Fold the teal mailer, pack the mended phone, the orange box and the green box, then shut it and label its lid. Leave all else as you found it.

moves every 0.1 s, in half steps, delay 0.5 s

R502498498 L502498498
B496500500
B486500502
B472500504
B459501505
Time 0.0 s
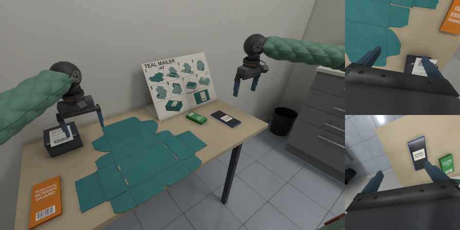C533 R586592438500600500412500452110e708555411 L416600379500600500412500452110e396562255

B448501506
L501494496 B441501507
B439500507
B440500507
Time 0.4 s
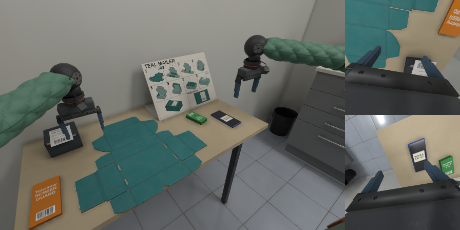C533 R587593436500600499413500451110e709555409 L417601375500600499413500451110e398562252

B443501507
B452501505
R498498500 B462500504
B476500503
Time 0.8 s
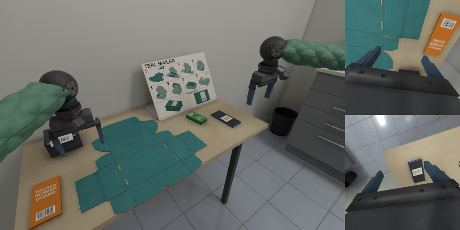C533 R596592411500600500414500450110e719555388 L427600348500600500414500449110e410562224

B489500501
hold
hold
hold
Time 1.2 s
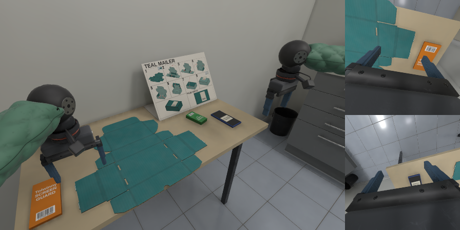C533 R603592394500600500414500448110e726555372 L435600327500600500415500448110e421562203

hold
hold
hold
hold
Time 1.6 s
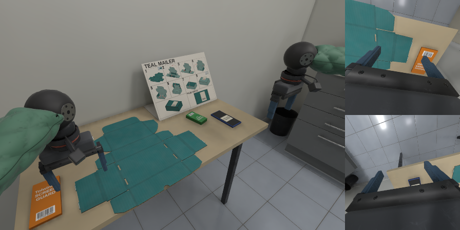C533 R604593392500600499415500448110e727555370 L436601326500600499415500448110e422562201

R476504484510488500466 L504510540491484487460
R453508469521476502500 L508518578483468475460
R438512466525470501500 L510528600478462470460
R440512465523470502500 L507528596480462471460e527516633
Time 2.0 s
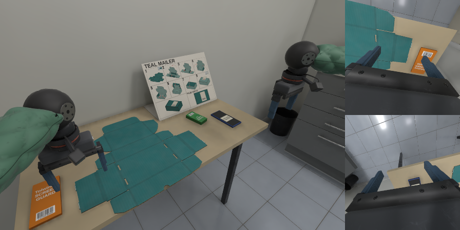C533 R604592392500600500415500448110e728555370 L437600325500600500415500448110e422562200

R439510461525470501500e448488523 L510524598480460469460e532518628
R443508461525472501500 L511522596480460471460
R441508461525472503500 L511524596480462471470
R441512463523470503500 L509524596480462471500
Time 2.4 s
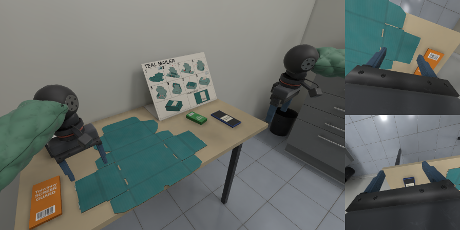C533 R596594387499599511422506437079e722554373 L437604338515598491426505433070e424564217

R442512465523470502500 L509526594480462471500
R439512463523470502500e437494521 L513526593482462471500
R442510465523472502500e438490519 L519530572485470477500
R441508463525472503500 L526536550489476484500
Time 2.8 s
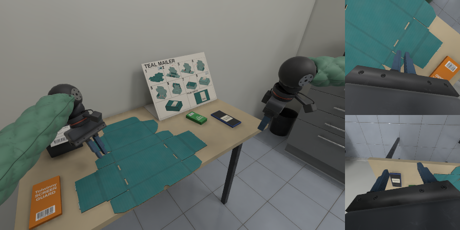C533 R585596381495596526435517426076e715552376 L439609357537592484446507416000e429566236

R441508463525472503500 L533540522494486491500
R441512461523470502500 L537542501e511528512
R439512463523470502500 L531534494e506520507
R440510465525472501500 L525520491e505518505
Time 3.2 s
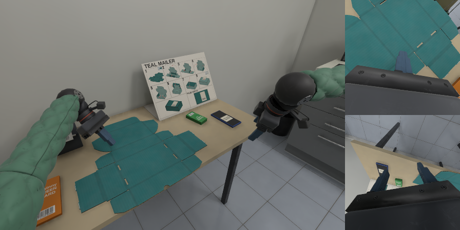C533 R571600373486590541454531417076e700549381 L441616379562577485474502403000e443575264

R442510465525472501500 L520512486
R440510465523470503500 L520512476
R440512465523470503500e443508510 L521512463
R442512465523470502500e440504506 L520512459
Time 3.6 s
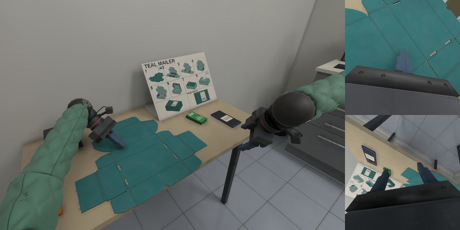C533 R559603366476582551470544415076e691549383 L448624381566574487480500402000e444580266

R441510463525472501500e438506506 L511512471
R439512463525470501500e440510506
R440512465525470501500e440512504
R442512465523470502500e445510503
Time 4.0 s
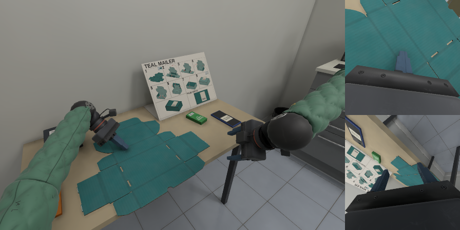C533 R545606358461571559489560421076e675549386 L452625378566574488481501402000e440581259

R442510465523472503500e445508501
R442510465523472503500
R442510465523470502500 L501512494
R442512465525470501500e451510498
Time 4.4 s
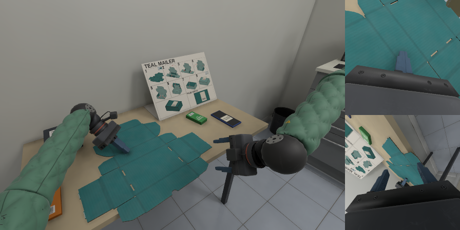C533 R532609351448560561505573432076e661549387 L453625375566574488481501402000e439581256

R442510465525470501500e450506496
R444510466523472502500e454506495
R467504478513484502500
R490502490504494501500
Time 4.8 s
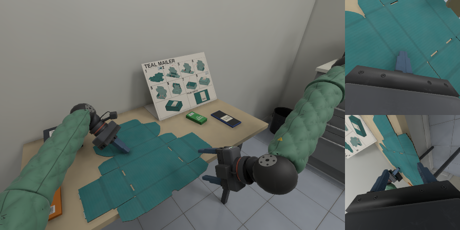C533 R520612344435549558517584448076e650550387 L453625375566574488481501402000e439581256

R502496500
hold
hold
hold
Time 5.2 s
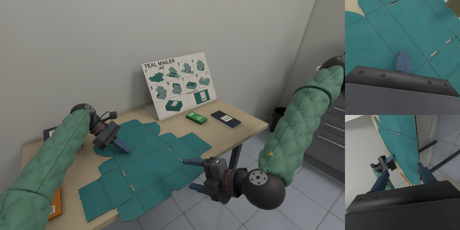C533 R509614338425540552524590464076e642550386 L453625375566574488481501402000e439581256

hold
hold
R504496497
R504494497
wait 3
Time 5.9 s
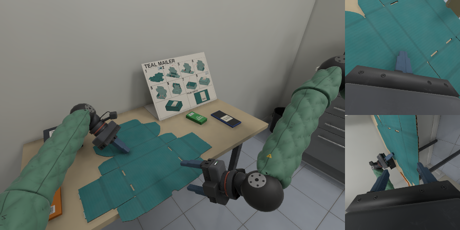C533 R509614337424540552524591465076e640550386 L453625375566574488481501402000e439582256

R506518507500496500500
R507536515500494500500
R498536519
R483522518e495518503
R473516516500498500500e484512499
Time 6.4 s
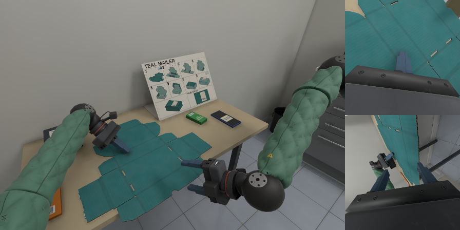C533 R509614337424540552524591465076e640550386 L453625375566574488481501402000e439582256

R473512516e488512500
R484506509
hold
hold
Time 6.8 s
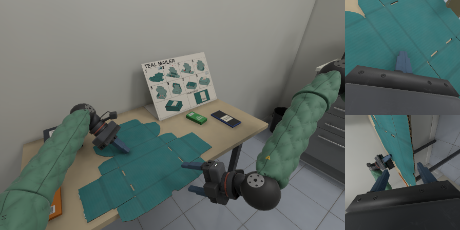C533 R509620340423540549525590465076e642555387 L453625375566574488481501402000e439581256

R502498500500500500460
R502498500500500500460
R502498500500500500460
R502496498500500500460
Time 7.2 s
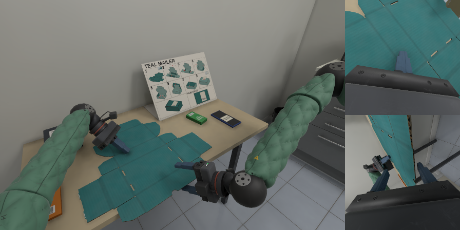C533 R504623343423540549525590465076e640556387 L453625375567574488481501402000e439581256

R502496500500500502460
R502498500500500502464
R500498500
hold
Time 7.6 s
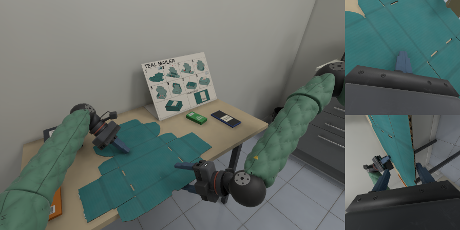C533 R504623343423540549525590465049e640556387 L453625375566574488481501402000e439581256

hold
hold
R498480500490500492500
R495462503483502487500 L501512496
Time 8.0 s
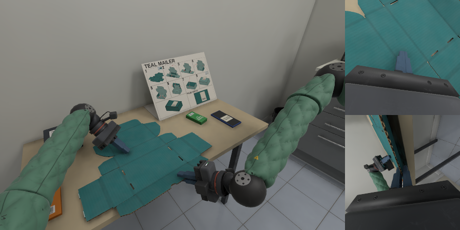C533 R504622343422539549524591466003e640556387 L453625375566574488481501402000e439581256

R493450506478502484500e508438490
R491452506478504484500e504440489 L500512498
R487450509478504484500e500446488
R486454511479504486500e502452489
R485452515479502486500e502452487
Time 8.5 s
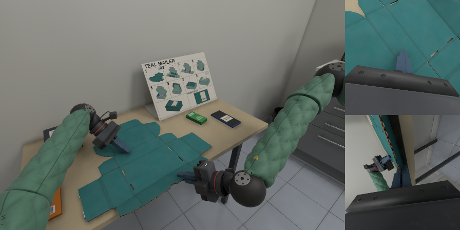C533 R504620343424543548527589463003e641552386 L453625375566574487480501402000e439581256

R484452520478502484500e499456486
R479448527474502483500e499458486
R476446531472504481500
R473446538472502481500 L500512500
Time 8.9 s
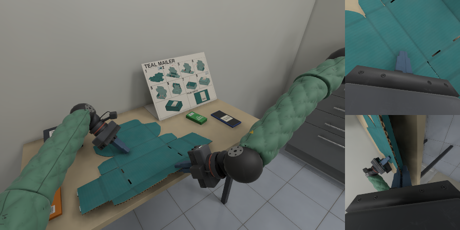C533 R502610345430558541535578449003e643539384 L453625375566574487480500402000e439581257

R472450542472502481500
R470452545470502482500
R469456547470502482500
R467460550470502482500 L502512498
